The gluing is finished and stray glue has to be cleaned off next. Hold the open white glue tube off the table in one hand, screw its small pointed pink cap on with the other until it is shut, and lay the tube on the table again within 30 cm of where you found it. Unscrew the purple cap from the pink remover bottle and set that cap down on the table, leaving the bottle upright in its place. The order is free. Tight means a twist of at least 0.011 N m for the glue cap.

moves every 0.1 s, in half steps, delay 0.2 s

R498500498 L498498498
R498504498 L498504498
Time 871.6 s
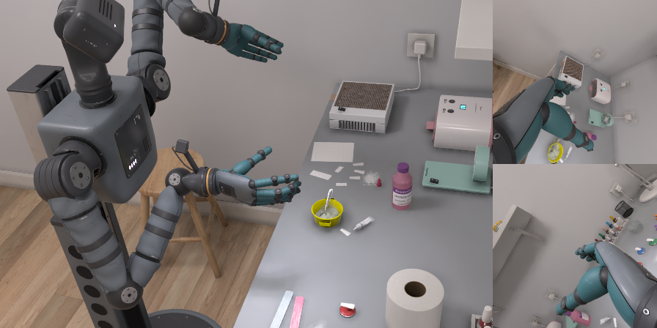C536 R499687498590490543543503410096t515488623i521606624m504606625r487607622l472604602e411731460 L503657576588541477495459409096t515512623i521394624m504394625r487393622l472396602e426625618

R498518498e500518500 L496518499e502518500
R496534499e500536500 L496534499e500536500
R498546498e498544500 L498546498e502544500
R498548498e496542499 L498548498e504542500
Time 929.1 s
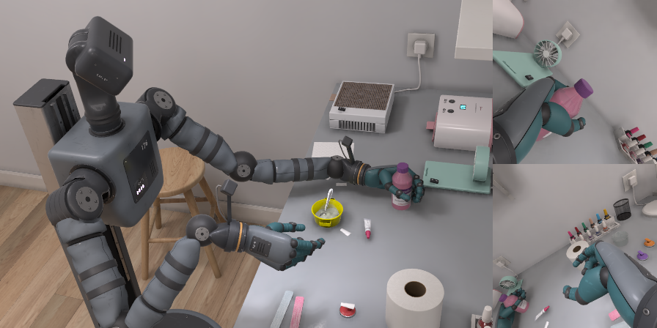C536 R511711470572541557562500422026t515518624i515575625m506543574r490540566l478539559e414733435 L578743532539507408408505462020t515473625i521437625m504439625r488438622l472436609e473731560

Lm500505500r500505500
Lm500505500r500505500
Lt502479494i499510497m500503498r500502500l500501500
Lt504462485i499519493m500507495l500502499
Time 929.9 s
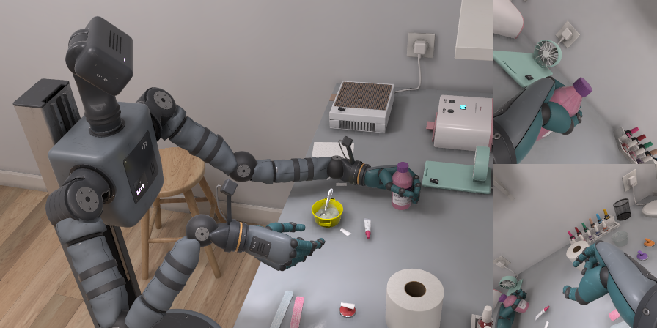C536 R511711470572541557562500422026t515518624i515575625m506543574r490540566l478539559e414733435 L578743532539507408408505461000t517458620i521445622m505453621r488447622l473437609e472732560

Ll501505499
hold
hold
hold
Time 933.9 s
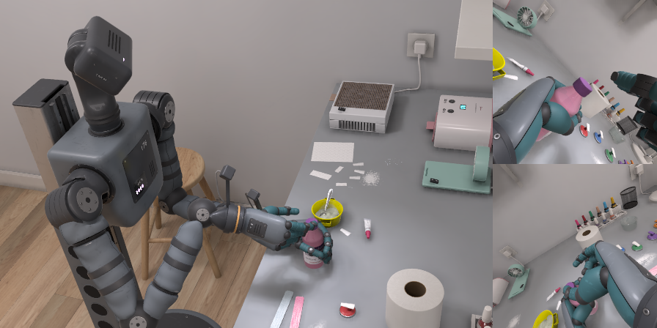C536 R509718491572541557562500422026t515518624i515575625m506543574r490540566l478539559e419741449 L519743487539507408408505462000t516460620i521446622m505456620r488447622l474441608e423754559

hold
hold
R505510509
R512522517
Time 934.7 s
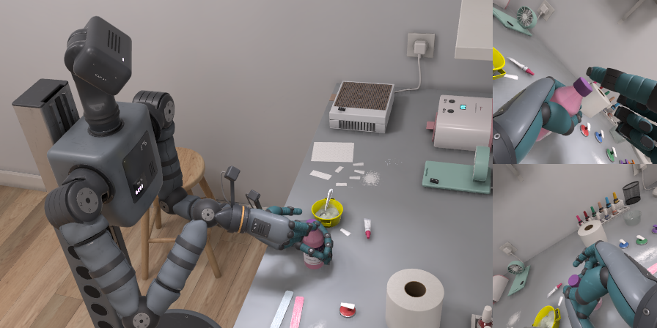C536 R511723496572541557562500422026t515518624i515575625m506543574r490540566l478539559e419743453 L519743487539508408408506462000t516460620i522445623m505456620r488447622l474442607e424754559

R509518509
R509508509e508498503
R505502507
Ll499503500
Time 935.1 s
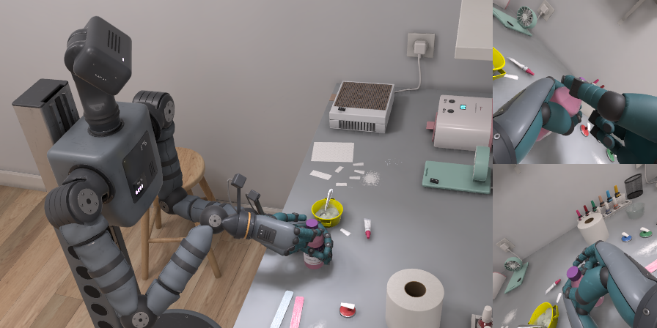C536 R513730498572541557562500422026t515518624i515575625m506543574r490540566l478539559e417745456 L519743487539508408408506462000t516460620i522445623m505456620r488447622l474442607e424754559

hold
R500498500t500504500i500497500
Rt500506500i500495500 Ll500505499
hold
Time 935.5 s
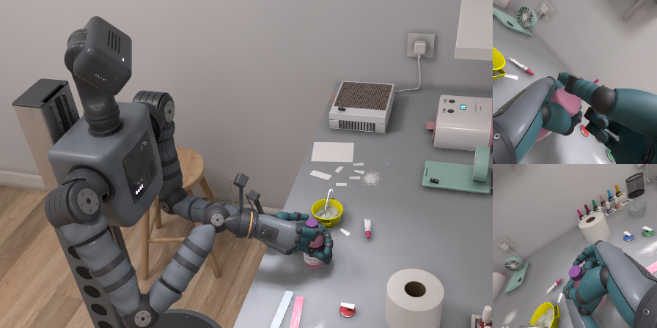C536 R514730499572541557562500422026t515518624i515575625m506543574r490540566l478539559e418745456 L519743487539508408408506462000t516460620i522445623m505456620r488447622l474441608e424754559

Rt500504500i500495500
Rt500504500i500495500
Ri500495500
Rt500504500i500495500
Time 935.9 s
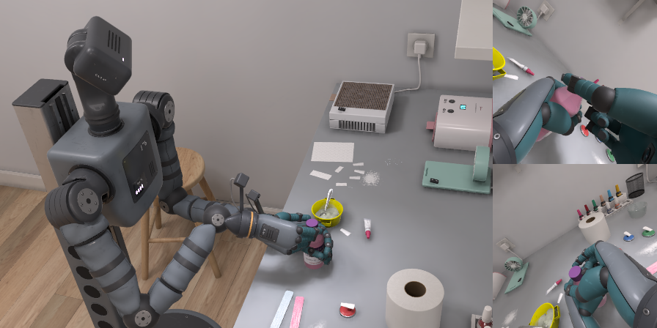C536 R514730499572541557562500422018t515524624i515570625m506543574r490540566l478539559e418745456 L519743487539508408408506462000t516460620i522445623m505456620r488447622l474441608e424754559

Rt500504500i500495500
Rt500504500i500497500
Rt500504500i500500499
Rt500504500
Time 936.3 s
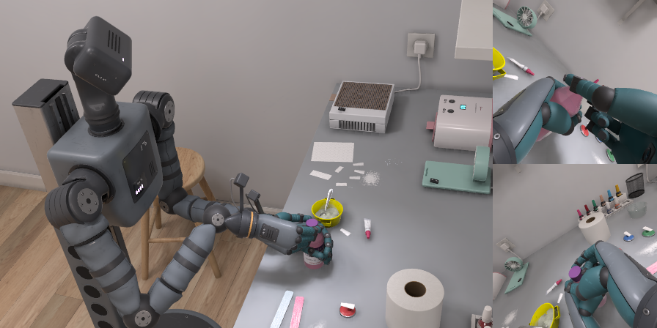C536 R514730499572541557562500422011t515529624i515565626m506543574r490540566l478539559e418745456 L519743487539508408408506462000t516460620i522445623m505456620r488447622l474442608e424754559

Rt500504500
Rt500504500i500501500
Rt500506498i500495499
Rt501517494i502482495m500500497r500500497l501501498
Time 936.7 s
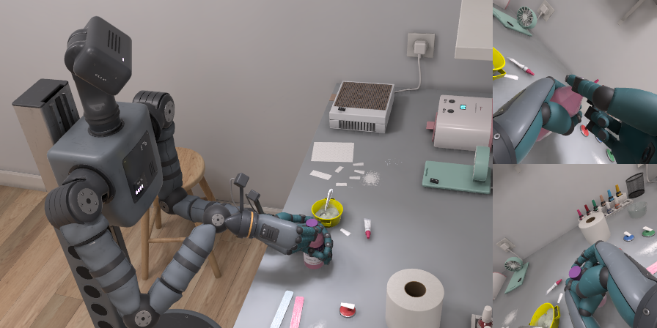C536 R514730499572541557562500422007t515533625i515566625m506543574r490540566l478539559e418745456 L519743487539507408408506462000t516460620i522445623m505456620r488447622l474441608e424754559

Rt502520492i503479493l501501497
Rt502521491i504478492m500500497r500500497
Rt503525488i505475489m500500497r500500497l501501498
R496498499t504529486i505472487m500500497r500500497l501501498
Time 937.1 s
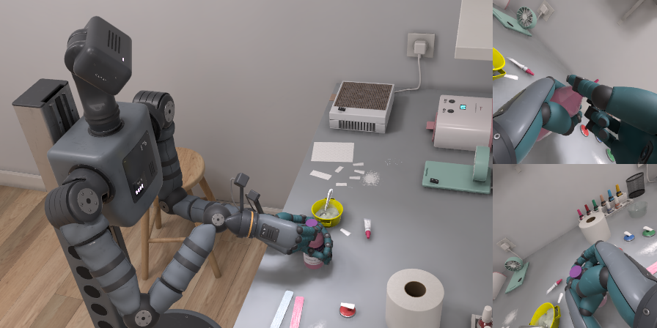C536 R515730499571541557562500422002t515537624i515563625m506543572r490540564l479539557e418745456 L519743487539508408408506462000t516460620i522445622m505456620r488447622l474441608e424754559

Rt504531484i507468484m500500497r500500497l500500498
Rt504534481i507465481m500500497r500500497l500500498
Rt506537478i508463478m500500497l500500498
R500498498m500500497r500501497l500501498
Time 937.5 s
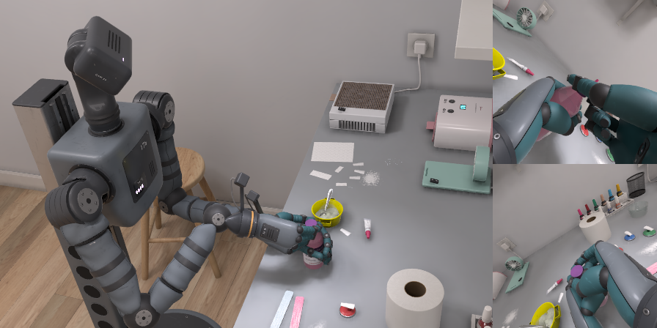C536 R515730499571541557562500422000t516539622i516560624m506544568r490540561l479540554e418745456 L518743487539508408408507462000t516461621i522446622m505456620r488447622l474441608e423754558

R502498500500498500500t505537478i507463478m500500497l500501498
R502498500500486498500i507464479m500501498
R502498498500472498500m500501498r500501499l500501499
R500496496500466500500 L500506502498500502500
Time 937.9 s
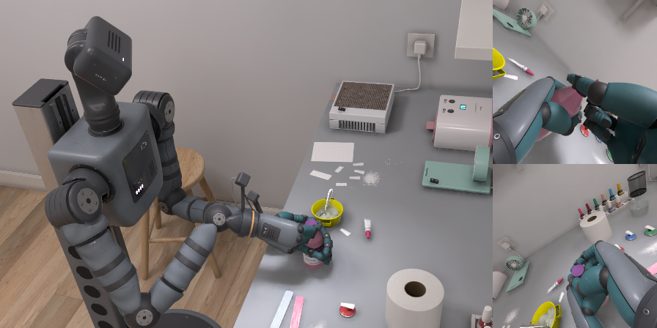C536 R515730500571541558563500423000t516542622i517558623m506544564r490541557l479541552e419744456 L518743487539508408408507461000t516461621i522446622m505456620r488447622l474442607e423754558

R500496498500464500500
R500496500500462498500i507466479r499502499
R498496500500462498500
R498496500500462500500
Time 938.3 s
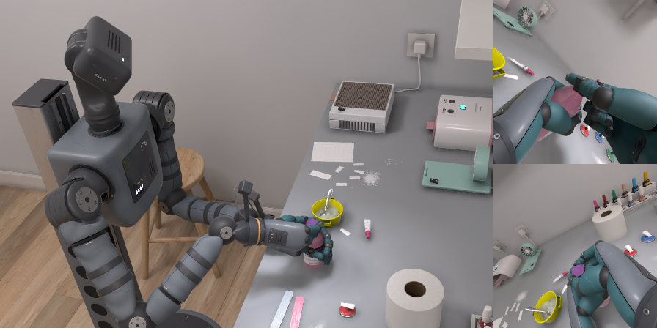C536 R515731501555541573580500439000t517542621i517557622m506545561r490542556l478542551e419739445 L519743487539508408408506461000t516461620i522446622m505456620r488447622l474442607e423754558

R498496502500462500500i506468481e519430441
R496496500500464500500
R496496500500466500500
R498496500500468500500
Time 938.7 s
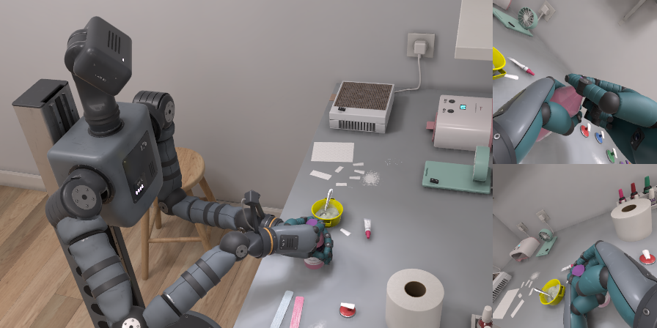C536 R514731501533541585593500464000t518542622i517555622m506545559r490543556l478542551e421727433 L519743487540508409408506461000t516461620i522446622m505456620r488447622l474442607e423754558

R498496498500470500500e519468494
R498496498500470500500
R498496500500466500500
R498494502500462500500
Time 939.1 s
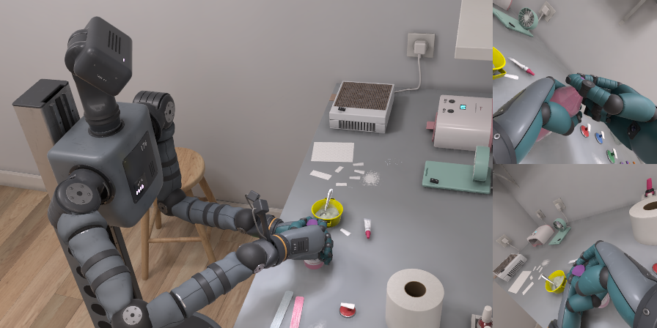C536 R514731501513541590599500486000t519542622i517554622m506545559r490543556l478542551e425716427 L519743486540508409408506460000t516461620i522446622m505456620r488447622l473442607e423754557

R496494502500460500500
R496494502502458500500
R496494502502458500500
R496494502500460500500
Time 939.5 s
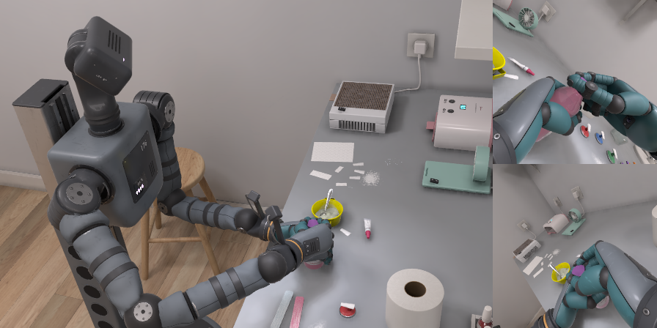C536 R513731500490541591599500511000t520542622i518554621m506545558r490543556l478542551e431718433 L519743486540508409408505460000t516461620i522446622m505456620r488447622l473442607e423753557

R496496500500460500500t500535478i506471483
R498496500500464500500t498529484i504478488m500500503
R498496500500480500500t498526486i503480490
Rt500531483i505476487
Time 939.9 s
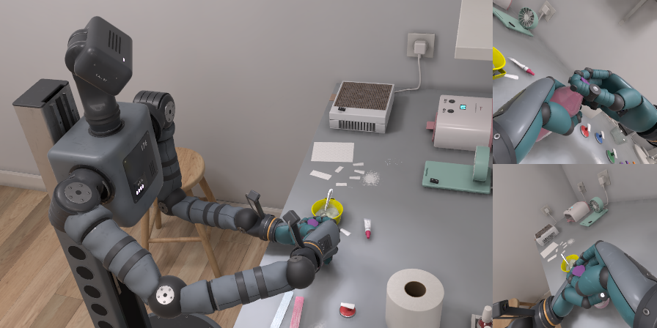C536 R512731500464540584592500539000t519542622i518553621m506546560r490543556l478542551e441715442 L519743487540508409408505461000t516461620i522446622m505456620r488447622l473442607e423754558

R496496500t500530484i504477488
Rt500527486i504480490
Rt501531482i505476487
Rt502535478i506472483
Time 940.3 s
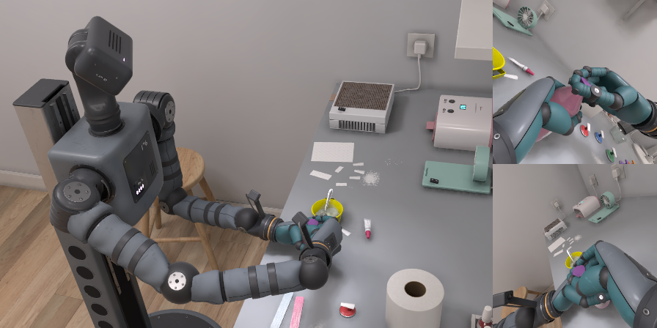C536 R511730500457540581588500547000t518542622i517554622m507546560r490543556l478542551e445713446 L519743487539508408408505461000t516461620i522446622m505456620r488447622l473442607e423754558

R498496500t500528485i504478489
R498494500t499525487i503481491
hold
Rt500529484i503477488
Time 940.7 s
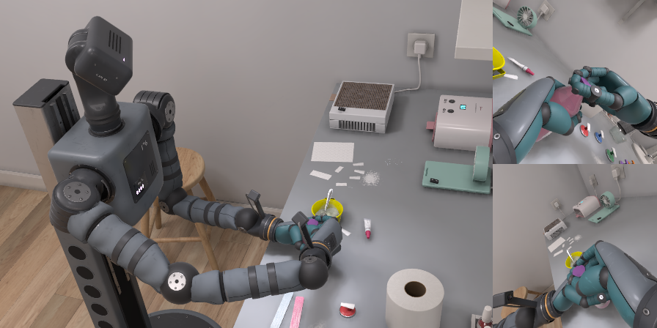C536 R511730500457540581588500547000t518542622i517554622m507546560r490543556l478542551e445713446 L519743487539507408408505461000t516461620i522446622m505456620r488447622l473442607e423754558

Rt501533480i503474484
Rt502536477i504470481
Rt502535479i505472483
R498494498t500518492i502486494
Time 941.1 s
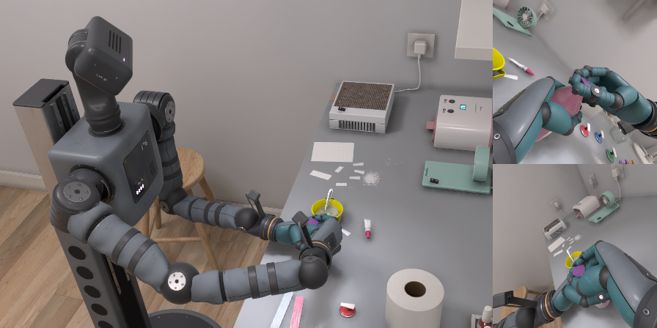C536 R511730500457540581588500547000t518542622i518554622m507546560r490543556l478542551e445713446 L519743487539508408408506461000t516461620i522446622m505456620r488447622l473442607e424754558

R500494496t500499500i500500501m500500501
R499494494i500501500
R501496494t500499500i500501500
R501496494t500500499i500500499
R501500492t500497500i499503500m500500501r500499501l500500501
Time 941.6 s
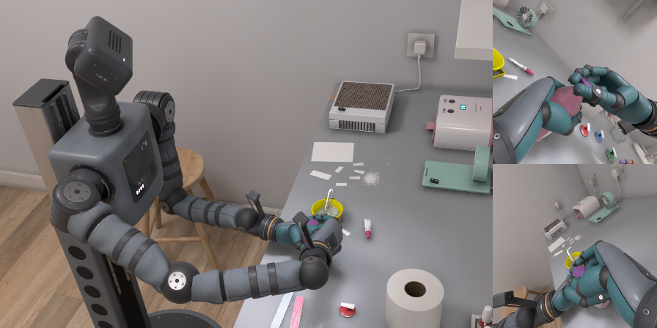C536 R512730500457540581588500547000t518539623i518557623m507546561r490543556l478542551e446713446 L519743486539508408408506462000t516461620i522446622m505456620r488447622l473442607e424754558

R501502492498500500500t499486501i498513502m500499505r500499502l500500503
R501504492t498478501i497521502m500499505r500498506l501498505
R499504494i497522501m500498508r500499504l501496504
R500502496t499492500i499509500m500500506r501497504l501498504
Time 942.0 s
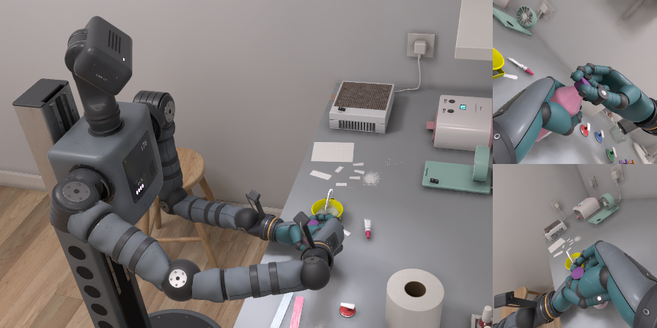C536 R512729498457540581588499547006t517533623i517563624m507546563r490542557l478542552e447711447 L519743486539508408408506462000t516461620i522446622m505456620r488447622l473442607e424754558

R500490498i500498500m500500506r500498503l500499504
R498470498498500500500t499501501i500494500m500500504r500499503
R498464498490504499500t500501501
R498470500480512498500r500501501
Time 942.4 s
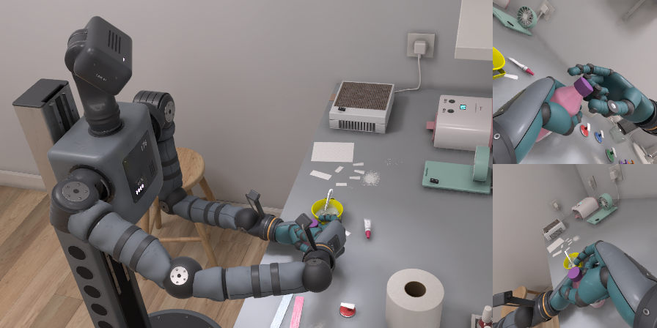C536 R513729497457540581588500547030t515517624i515580625m507544571r490539563l479539558e447710447 L519743487539507408408506462000t516461620i522446622m505456620r488447622l473442607e424754558

R496480502473516497500t500501500r500501501
R494490503469518496500r500501501e479478460
R496494502469520496500m500500501r500500501e483470464
R496494502469520496500r500500501
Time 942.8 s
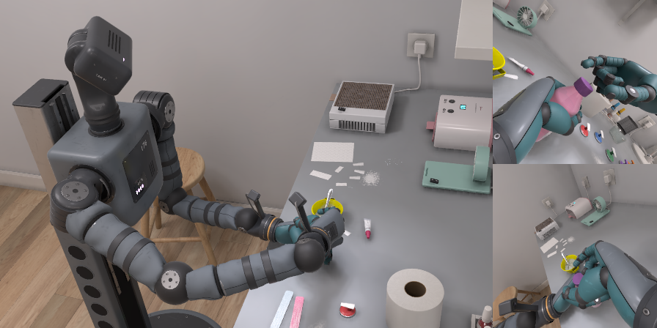C536 R513723497463551577591505541027t515518625i515576625m507544574r490540565l478539559e444707440 L519743487539507408408506461000t516461620i522446622m505456620r488447622l473442607e423754558

R497494504469518498500
R497494504469518498500
R497494504467518496500
R497494504467518496500
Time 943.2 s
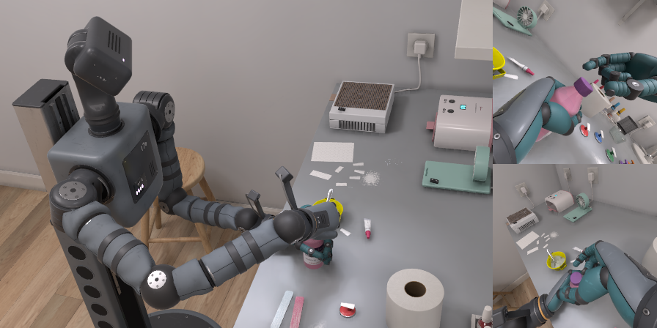C536 R513722497475570567596510525027t515518624i515576625m507544574r490540566l478539559e441700434 L519743487539507408408506461000t516461620i522446622m505456620r488447622l473442607e424754558

R497494504469520498500
R497496506469520498500
R497496506467518496500
R499496506467518496500
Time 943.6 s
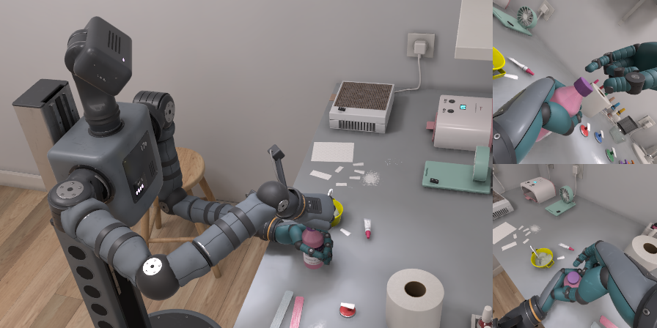C536 R513722497486585551599512508027t515518624i515576625m507544574r490540566l478539559e441692432 L519743487539507408408506461000t516461620i522446622m505456620r488447622l473442607e424754558

R499496506468518498500
R497498508468518498500
R497498506469518496500
R497498506469518496500
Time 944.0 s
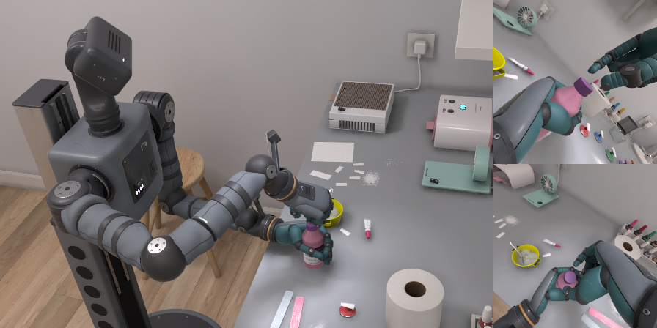C536 R513721497494595530599509491027t515518624i515576625m507544574r490540566l478539559e445684436 L519743487539507408408506461000t516461620i522446622m505456620r488447622l473442607e424754558

R499504506471518497500
R499514506476514499500
R498524502484508500500e513494525
R498530500494504499500
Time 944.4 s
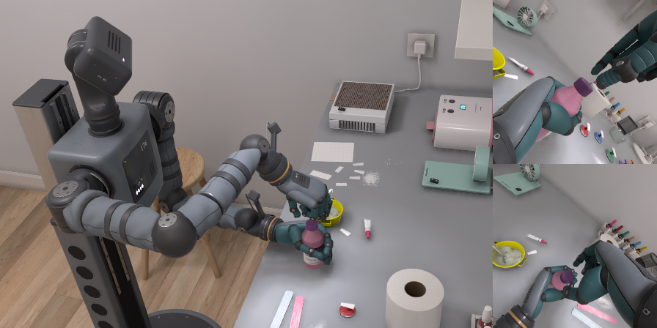C536 R513722497500600507597502475027t515518624i515576625m507544574r490540566l478539559e450678444 L519743487539507408408506461000t516461620i522446622m505456620r488447622l473442607e424754558

R498522500500508498500
R498510502500518500500
R498502502500534500500
R498500502500548500500
